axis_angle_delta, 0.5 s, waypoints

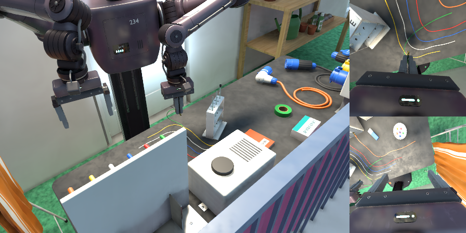R 508 -222 264, 0 0 -100, 0 -100 0, 110. L 393 92 97, 4 0 -100, -11 -99 0, 4. Base. Camera 1129 -203 705, -73 27 -63, 39 92 -6

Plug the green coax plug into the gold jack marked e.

right position: 0.0 0.0 0.0
left position: 18.6 -5.6 -1.5; rotation: -0.02 -0.02 1.00 21.5; gripper: 0.0
base: 0.0 0.0 0.0
